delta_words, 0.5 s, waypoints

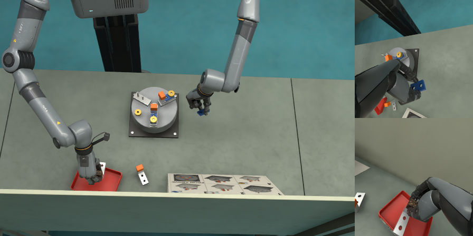R -238 1515 408, 20 98 1, -7 2 -100, 15, tips 17 29 123, 25 61 124, 6 60 124, -13 42 57. L 168 1438 657, 22 86 -46, 65 -48 -58, 10, tips 16 -28 123, 25 -63 125, 6 -45 63, -14 -43 56. Camera 1641, 4 92 40, 100 -5 0

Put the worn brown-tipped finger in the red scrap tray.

R left 24 down 14 near 46 tipnear 1 cw 9 close 14t502516495i499493498m500492496r500499500 L up 1 tipaway 0 close 10t503484496i499515495m500500500r500500500
